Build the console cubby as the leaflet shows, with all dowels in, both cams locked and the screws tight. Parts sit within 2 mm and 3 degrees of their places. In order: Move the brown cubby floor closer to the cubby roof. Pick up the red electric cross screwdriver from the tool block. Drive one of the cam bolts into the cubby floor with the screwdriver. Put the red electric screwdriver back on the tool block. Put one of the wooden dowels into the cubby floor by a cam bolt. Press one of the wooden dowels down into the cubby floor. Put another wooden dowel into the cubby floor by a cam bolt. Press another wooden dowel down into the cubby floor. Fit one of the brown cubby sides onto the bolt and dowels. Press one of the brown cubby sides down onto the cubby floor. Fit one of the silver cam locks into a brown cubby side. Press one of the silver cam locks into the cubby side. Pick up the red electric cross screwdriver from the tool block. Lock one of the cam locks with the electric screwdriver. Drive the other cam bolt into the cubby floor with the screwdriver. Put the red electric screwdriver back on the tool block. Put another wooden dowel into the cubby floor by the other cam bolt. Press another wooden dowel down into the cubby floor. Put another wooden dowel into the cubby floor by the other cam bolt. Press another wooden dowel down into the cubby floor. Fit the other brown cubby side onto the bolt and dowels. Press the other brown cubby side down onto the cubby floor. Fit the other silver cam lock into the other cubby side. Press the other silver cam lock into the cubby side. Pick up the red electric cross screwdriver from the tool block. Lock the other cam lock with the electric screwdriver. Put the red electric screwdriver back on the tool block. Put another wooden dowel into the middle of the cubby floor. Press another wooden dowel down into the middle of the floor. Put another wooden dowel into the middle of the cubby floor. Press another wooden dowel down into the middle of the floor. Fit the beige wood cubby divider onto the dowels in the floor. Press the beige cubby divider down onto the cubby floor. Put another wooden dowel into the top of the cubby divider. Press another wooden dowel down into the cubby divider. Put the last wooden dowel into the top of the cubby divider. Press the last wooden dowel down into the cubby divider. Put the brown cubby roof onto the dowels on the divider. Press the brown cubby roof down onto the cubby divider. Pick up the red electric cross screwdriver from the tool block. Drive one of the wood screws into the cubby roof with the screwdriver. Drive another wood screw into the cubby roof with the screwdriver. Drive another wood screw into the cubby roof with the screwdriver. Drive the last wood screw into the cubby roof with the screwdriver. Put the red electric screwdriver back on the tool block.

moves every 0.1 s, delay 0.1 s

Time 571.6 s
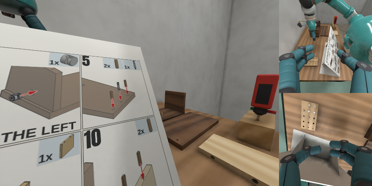C508 R435489296501600500565500576017t500482629i512517631m488516631e506433314 L397447243575546548554499416057t500538646i512464646m488464647e386444152

R459541485
R465547490
R473553497500499501500
R480555502
R488551505
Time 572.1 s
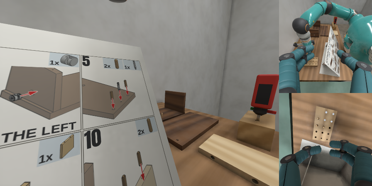C508 R413512289501600500564500577017t500482629i512517631m488516631e486449302 L397447243575546548554499416057t500538646i512464646m488464647e386444152

R494542505
R498530504
R500520501
R501510501
hold
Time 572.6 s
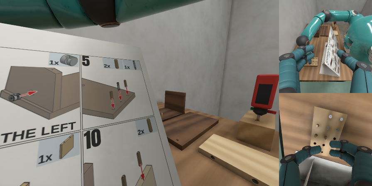C508 R410532290500600500564500577017t500482629i512517631m488516631e482462300 L397447243575546548554499416057t500538646i512464646m488464647e386444152

hold
hold
R500504500
R499508500
R499513500
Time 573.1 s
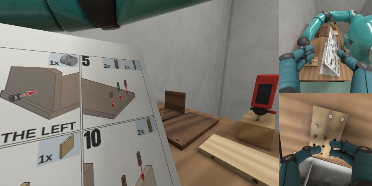C508 R410534290500600500564500577017t500482629i512517631m488516631e482462301 L397447243575546548554499416057t500538646i512464646m488464647e386444152

R500515500
R500515500
R500513500
R500510500
R500506500
